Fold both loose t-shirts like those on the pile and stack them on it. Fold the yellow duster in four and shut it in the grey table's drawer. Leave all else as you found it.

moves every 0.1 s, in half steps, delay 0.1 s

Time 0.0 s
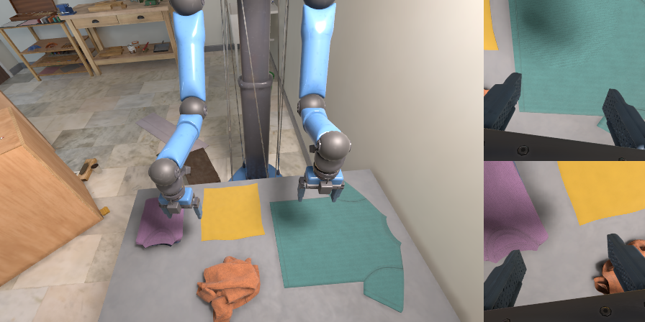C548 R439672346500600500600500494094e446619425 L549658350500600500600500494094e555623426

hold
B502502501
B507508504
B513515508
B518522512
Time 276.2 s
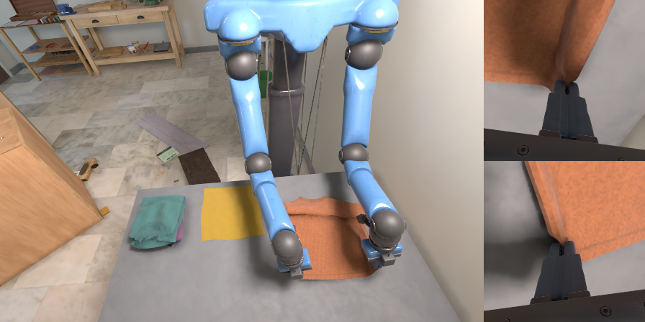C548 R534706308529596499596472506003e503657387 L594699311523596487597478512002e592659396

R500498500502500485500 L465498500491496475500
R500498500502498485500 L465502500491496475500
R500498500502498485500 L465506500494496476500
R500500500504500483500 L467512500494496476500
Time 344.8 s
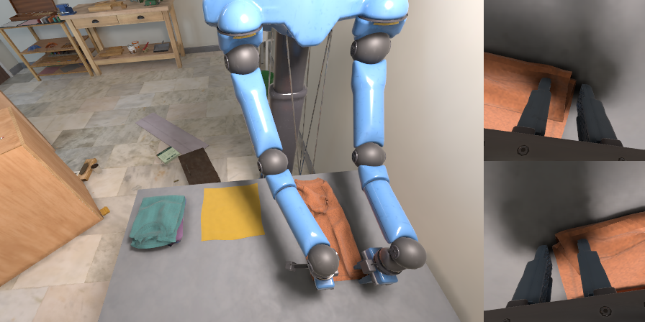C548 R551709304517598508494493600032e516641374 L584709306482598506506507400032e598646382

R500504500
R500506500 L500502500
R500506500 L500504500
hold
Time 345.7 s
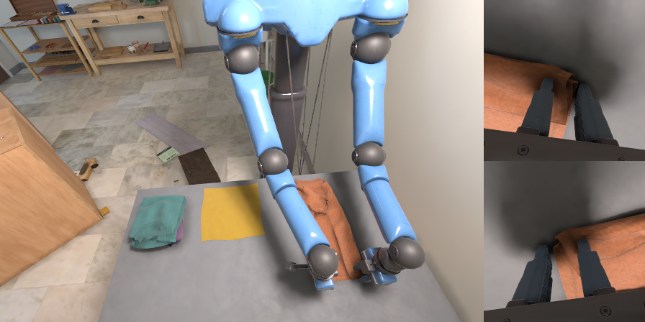C548 R551710304517598508494493600021e516641374 L584710306482598506506507400021e598646382

R500508506500500500493 L500506506500500500493
R500508506 L500506506
R500508506500500500495 L500508506500500500495
R500508508 L500508506
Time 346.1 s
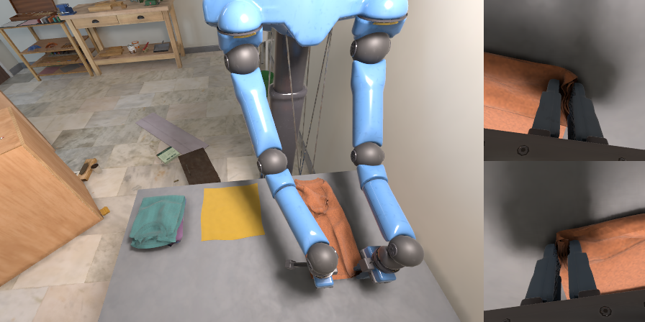C548 R551709305517598508495493600010e515642376 L584710307483598506506507400010e598648384

R500508508500500500497 L500508506500500500497
L500508508
R500508506 L500508508
R500508508 L500508508
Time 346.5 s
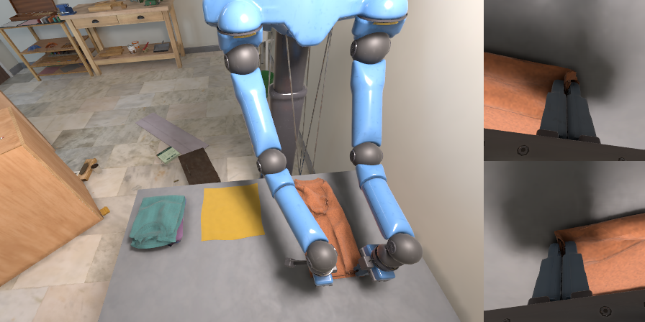C548 R551709306517598507495494600006e515644377 L584709308483598505506506400005e598649385

R500508508501500501495
R498508507 L500508506
hold
hold
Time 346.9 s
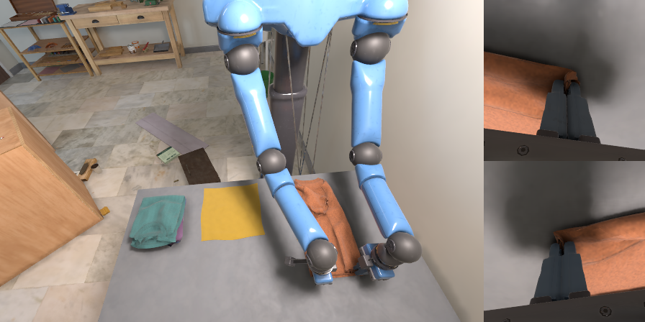C548 R551709307517598507495494600003e515645378 L584709309483598505506506400005e598649386

R500506503
hold
R500508503
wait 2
R500494508499498499500 L500496508500502500500
R499480514496498498500 L501482516497502500500
R499464520490500498500 L499464523490500501495
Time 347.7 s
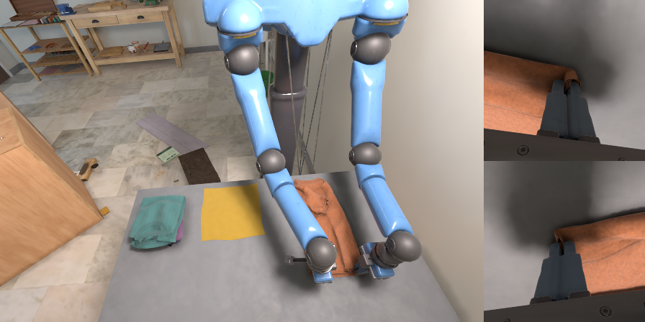C548 R551707309517598505494496600003e514648381 L584707311483598503506504400004e598651388

R498450528486500499500 L498450528484500501500
R500446535480500499500 L498446534480502499500
R498448537476500500500 L498448537477500499500
R497450538476500500500 L497452538477500499500
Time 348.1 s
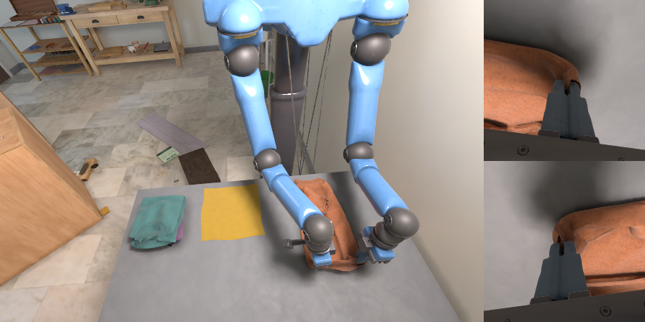C548 R550696315518598491494510599003e512657393 L584697317483598490505490401003e598660400

R498452540475500499500 L497454538475500499500
R499456541475500499500 L496456541475500499500
R499458544472500498500 L499456544473500500500
R499458547472498498500 L499458547472500498500
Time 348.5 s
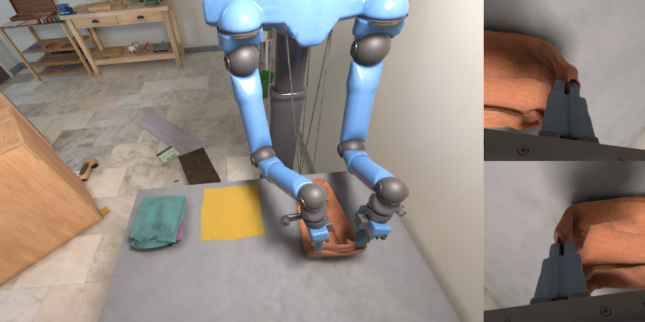C548 R550686324519594472494529595003e508665406 L583687326484594471505471404003e599667415

R497460548472500498500 L497462548472502498500
R497466548473500500500 L496466549475502499500
R499474550477500499500 L496472549477500499500
R498482542483500499500 L498482542480500499500
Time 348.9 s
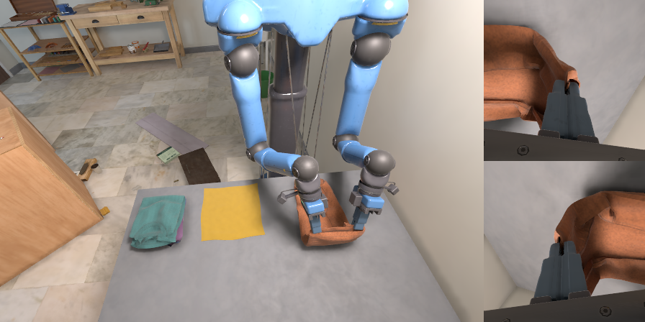C548 R549679335520587455495547588003e504670421 L583679337485587453504453412003e599671431

R498488531487500501500 L498490531486500499500
R499494517 L501496516
R498500504497500500500
L500500497
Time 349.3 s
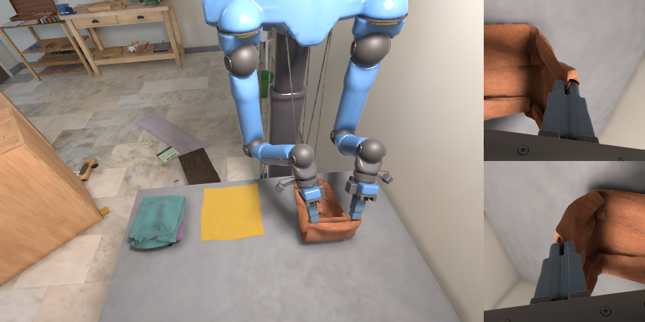C548 R549677339520584449495553585003e502671426 L582678341486584448504448415003e600672438

hold
hold
hold
hold
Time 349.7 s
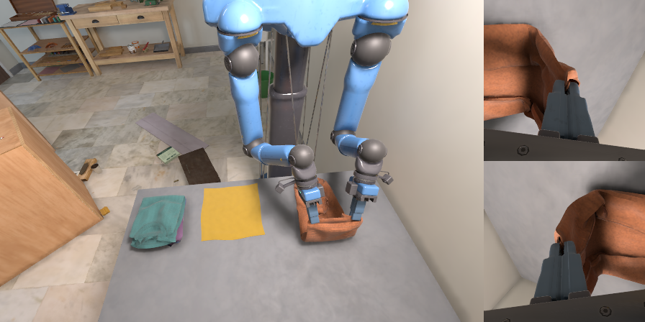C548 R549677339520584449495553585003e501671426 L582678341486584448504448415003e600672438

hold
L500500500 B497500500
B488500500
B473499500
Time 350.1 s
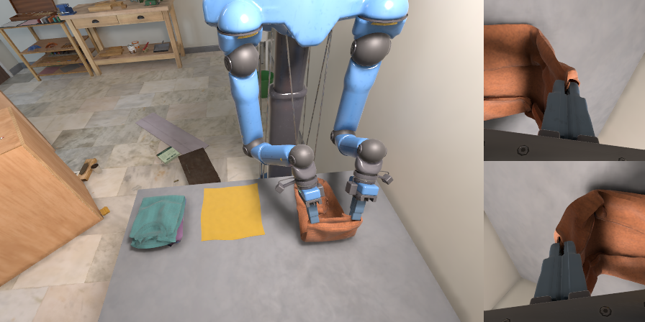C548 R549678340520584450495552585003e501671428 L582678342486585449504449414003e600672440

L500494508497500500500 B459498500
B449498500
R499492511 B446499500
B448499500
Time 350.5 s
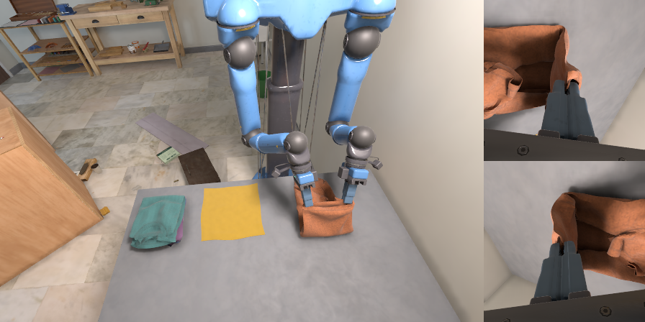C548 R546677362520584449495553585003e500671449 L580677364486584447504447415003e598672461

B456499500
B468499500
B484499500
hold
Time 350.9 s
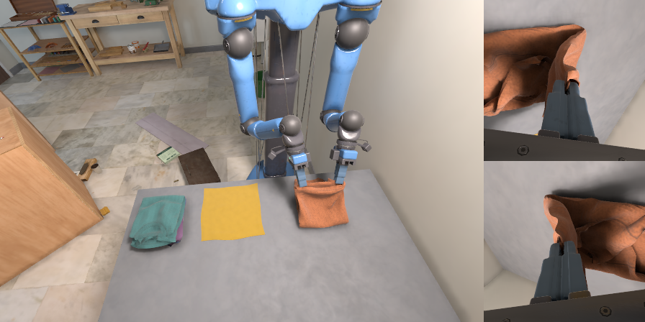C548 R545677377520583449495553585003e498671464 L579677379486584447504447415003e597672475

hold
hold
hold
hold
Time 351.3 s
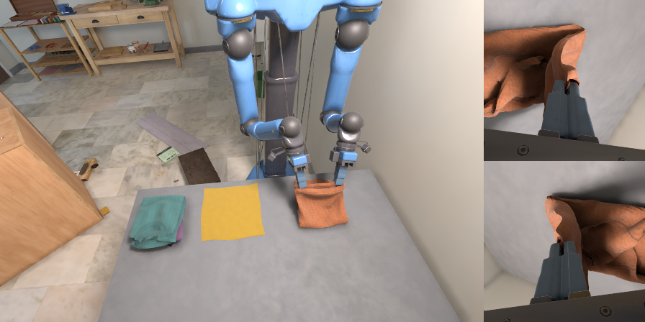C548 R545678375520584450495552585003e498671463 L579678377486584448504448415003e597672475

hold
hold
hold
hold
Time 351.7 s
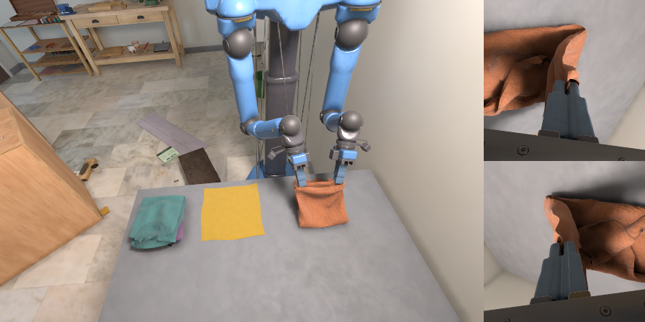C548 R545677376520584449495553585003e498671463 L579678378486584448504448415003e597672475

hold
R500500503 L500500503
R501504510497500500500 L501504510497500500500
R500508518492500500500 L500508518492500500500
